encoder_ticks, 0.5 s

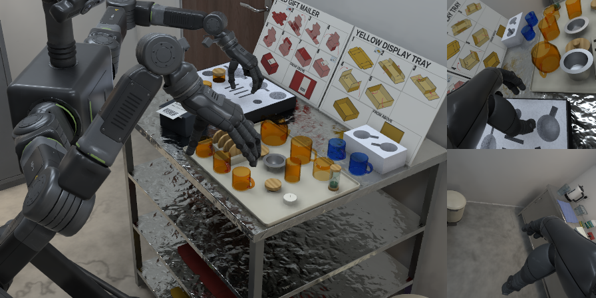R joints 110 63 -58 99 -96 107 -148, 428 -356 415, 0 -1 -100, 100 0 0, 96, tips 15 -12 123, 21 106 124, 4 106 125, -13 107 122, -28 104 102. L joints 81 99 -83 103 102 -49 -16, 391 495 123, 2 -3 -100, -96 29 -3, 56, tips 15 -11 124, 24 -82 125, 6 -82 125, -10 -40 66, -21 -39 59. Torso joints 307. Base. Camera 550 -1325 1036, -10 84 -53, 99 12 0
3305,2769,1387,3170,953,3260,363,96,15,-12,123,21,106,124,4,106,125,-13,107,122,-28,104,102,2966,3171,1108,3223,3212,1489,1863,56,15,-11,124,24,-82,125,6,-82,125,-10,-40,66,-21,-39,59,307,0,0,2048

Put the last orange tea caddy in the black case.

3305,2769,1388,3169,954,3260,363,96,15,-12,123,21,106,124,4,106,125,-13,107,122,-28,104,102,2971,3001,1131,3306,2979,1460,2192,57,15,-11,124,24,-82,125,6,-83,125,-10,-40,66,-21,-39,59,307,0,0,2048
